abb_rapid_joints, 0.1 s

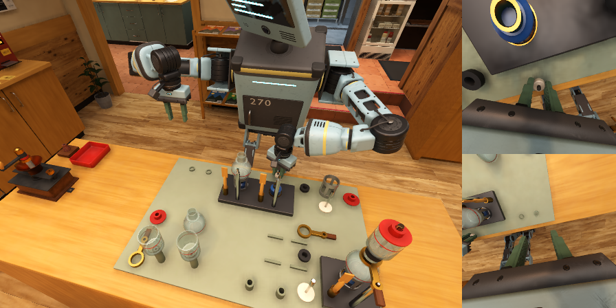R joints 129 69 -81 122 -71 107 -124, 373 -326 290, 1 0 -100, 0 -100 0, 47. L joints 108 26 -108 125 -103 76 -110, 333 72 32, 0 -1 -100, -51 -86 1, 22. Torso joints 450. Base. Camera 1006 38 750, -71 -18 -68, -24 97 -1
T_ROB_R: MoveAbsJ [129.3,69.0,-81.5,121.9,-70.8,107.2,-123.8], vmax, fine, tool0;
T_ROB_R: g_MoveTo 46.6;
T_ROB_L: MoveAbsJ [108.3,25.9,-107.6,124.6,-103.4,75.5,-109.6], vmax, fine, tool0;
T_ROB_L: g_MoveTo 21.8;
Set_torso [449.7];
Set_base [0.0,0.0,0.0];

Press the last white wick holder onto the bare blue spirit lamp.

T_ROB_L: MoveAbsJ [109.2,26.2,-106.8,125.1,-102.2,76.1,-109.8], vmax, fine, tool0;
T_ROB_L: g_MoveTo 0.5;
